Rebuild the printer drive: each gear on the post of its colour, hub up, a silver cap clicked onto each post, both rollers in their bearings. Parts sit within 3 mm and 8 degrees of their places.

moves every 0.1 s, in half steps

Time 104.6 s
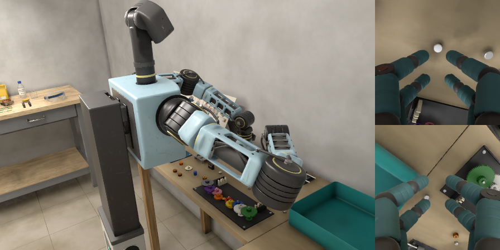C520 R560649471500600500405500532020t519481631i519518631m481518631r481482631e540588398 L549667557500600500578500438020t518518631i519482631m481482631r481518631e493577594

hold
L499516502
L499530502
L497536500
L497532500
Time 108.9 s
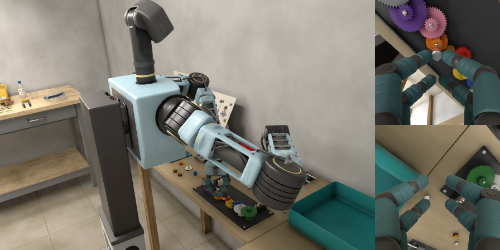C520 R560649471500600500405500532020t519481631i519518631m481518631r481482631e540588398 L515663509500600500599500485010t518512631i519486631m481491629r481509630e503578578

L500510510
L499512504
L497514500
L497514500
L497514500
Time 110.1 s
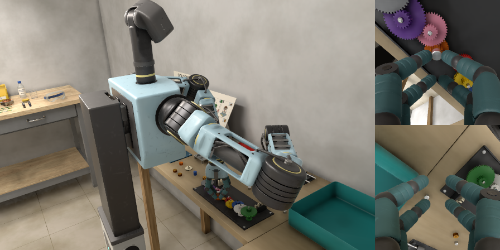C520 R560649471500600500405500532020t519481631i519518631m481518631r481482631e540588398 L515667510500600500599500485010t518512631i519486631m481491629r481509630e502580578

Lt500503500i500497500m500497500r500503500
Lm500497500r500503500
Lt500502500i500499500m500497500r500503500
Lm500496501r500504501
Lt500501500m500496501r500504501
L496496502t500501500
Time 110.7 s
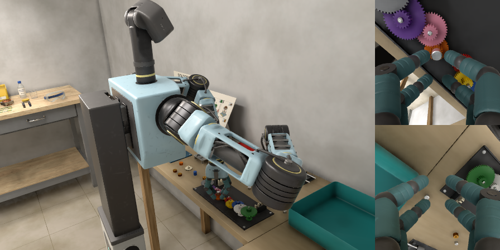C520 R560649471500600500405500532020t519481631i519518631m481518631r481482631e540588398 L515667510500600500599500485016t518516631i519483631m481486630r481514630e502580578

L496490502m500498501r500502501
L496484502
L496480502
L496484502m500499500r500501500
L497490500
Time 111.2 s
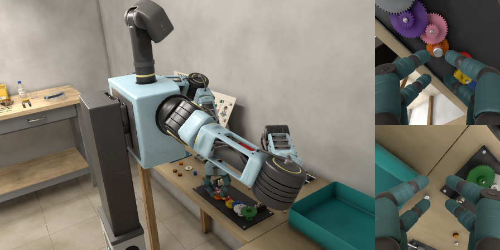C520 R560649471500600500405500532020t519481631i519518631m481518631r481482631e540588398 L515664510500600500599500485017t518517631i519483631m481484631r481516631e502578579

hold
hold
Lt500496500i500505500m500504500r500495500
hold
Lt500496500i500505500m500504500
Lt500495500i500505500m500504500r500495500
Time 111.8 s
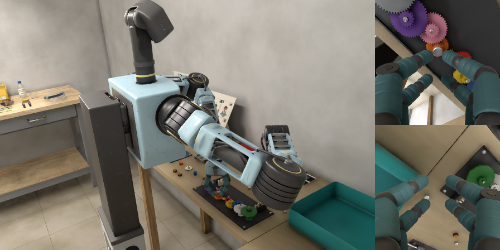C520 R560649471500600500405500532020t519481631i519518631m481518631r481482631e540588398 L515664510500600500599500485009t518513631i519487631m481487631r481513631e502578579

Li500505500m500504500r500495500
Lt500495500i500505500m500504500
Lt500495500i500505500m500504500r500495500
Lt500495500i500505500m500504500r500495500
L497504500m500504500
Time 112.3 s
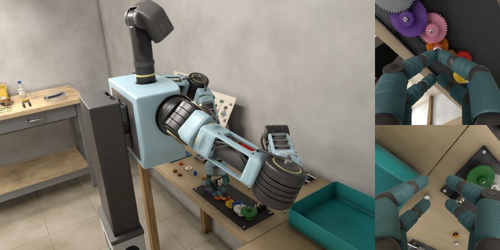C520 R560649471500600500405500532020t519481631i519518631m481518631r481482631e540588398 L515664510500600500599500485000t518507631i519493632m481492631r481507631e502578579

L497512500t500498499i500503498m500502499r500498499
L497522500t500495498i500508497m500506498r500494498
L498526503
L498528503t500485493i500523488m500521489r500479488
L498528503t500475484i500537473m500535474r500465473
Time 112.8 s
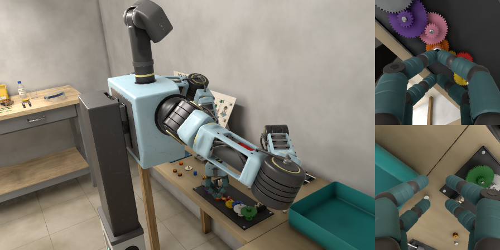C520 R559649471500600500405500532020t519481631i519518631m481518631r481482631e540588398 L515665510501600500599499485000t519506631i519493631m481493631r481505631e502579578

Lt500470478i500543463m500541464r500460463
Lm500540465r500460464
L498526503
hold
L498522503t500470479i500542464m500539466r500461465
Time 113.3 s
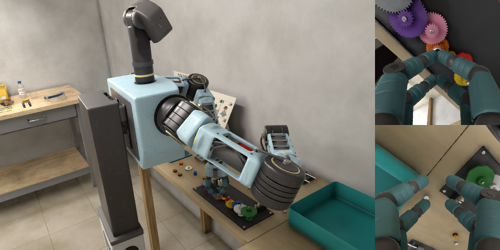C520 R559649471500600500405500532020t519481631i519518631m481518631r481482631e540588398 L515666510501600502599499485000t519506631i519494631m481494630r481504630e503579577

L498508503t500479486i500532476m500530477r500471477
L499490504496498502500t500497496i500509493m500508494r500494494
L500470513496494502500t500511500i500490500m500489500r500512500
L503452525497488500500t500513501i500486501m500487501r500514501
L506460551498476499500
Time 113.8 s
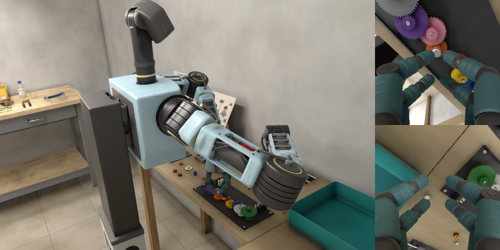C520 R560649471500600500405500532020t519481631i519518631m481518631r481482631e540588398 L516661512500600500599500489014t519516630i519486630m481486630r481514630e502577580

L509482573500464500500t500505501i500492501
L515500588500456500500i500497500e461486566
L518508593500454500500e458488563
L518510596500452500500
L517510595500452500500
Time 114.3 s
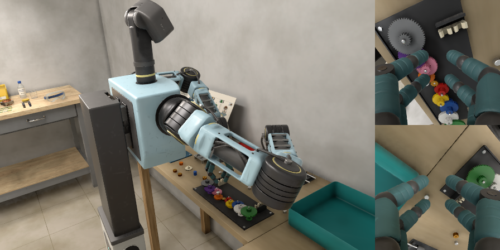C520 R560649471500600500405500532020t519481631i519518631m481518631r481482631e540588398 L519661528500600499599500517021t519519631i519481631m481482631r481518631e494574593

L517508595500452500500
L517510595500454500500
L517510595501454498500
L517510595503454500500
L517510592503454500500
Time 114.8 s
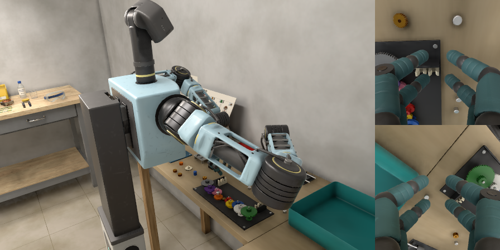C520 R560649471500600500405500532020t519481631i519518631m481518631r481482631e540587398 L523663550500600500586500552021t519519631i519481631m481482631r481518631e483574604

L516512584502458501500
L510520561500468500500
L506526538500480500500
L501524518
L499514507
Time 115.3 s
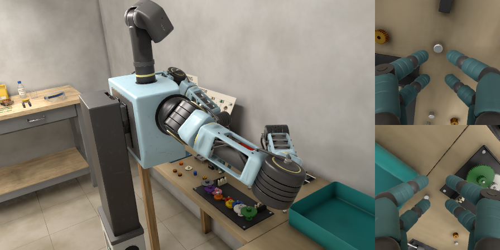C520 R560649471500600500405500532020t519481631i519518631m481518631r481482631e540587398 L525667560500600500575500566021t519519631i519481631m481482631r481518631e478575607

L499504502
hold
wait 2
L498514499
L498530499e513508490
L498536499e514512488
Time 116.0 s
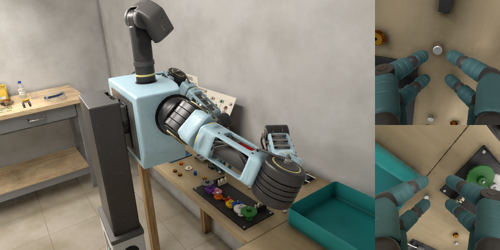C520 R560649471500600500405500532020t519481631i519518631m481518631r481482631e540587398 L526669560500600500575500566021t519519631i519481631m481482631r481518631e479576607

L498534499e509514492
hold
L497510500
hold
Lt500495500i500504500m500505500r500495500
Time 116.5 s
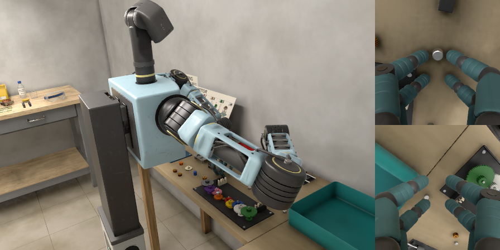C520 R559649471500600500405500532020t519481631i519518631m481518631r481482631e540588398 L526674560500600500575500566021t519519631i519481631m481482631r481518631e480578606

hold
Li500504500
Lt500499500i500501500m500501500r500499500
Lt500496498i500505498m500505498r500495498
Lt500496499
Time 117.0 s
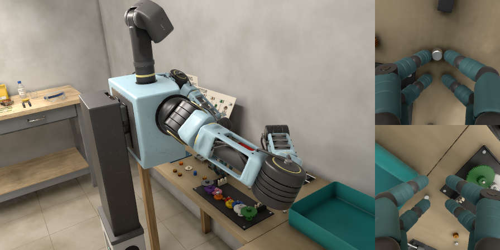C520 R560649471500600500405500532020t519481631i519518631m481518631r481482631e540588398 L526674560500600500575500566014t519515631i519485631m481486631r481513631e480578606

Li500504499
hold
hold
L497482500m500501500
L497462498i500503499
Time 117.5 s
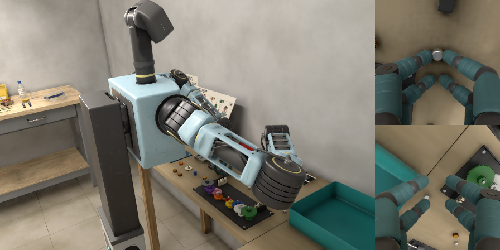C520 R560649471500600500405500532020t519481631i519518631m481518631r481482631e540588398 L526673560500600500575500566010t519513631i519487630m481490629r481509629e480578606

L495432483500498500500t500498499r500499500
L491418463500496500500
L487434426500492500500
L484462391500488500500
L482484368500484500500e571510439
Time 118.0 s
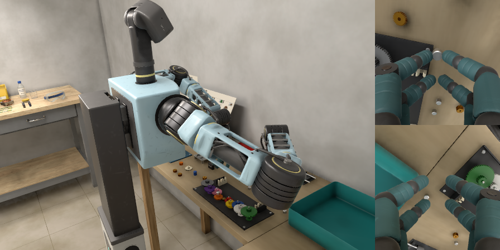C520 R559649471500600500405500532020t519481631i519518631m481518631r481482631e540588398 L524661550500600500572500569010t519513630i519487630m481490629r481509629e482573605

L481494360500484500500e577518425
L481496360498484499500e573518420
L479498369497484500500
L483504395497488500500
L487512429497492500500
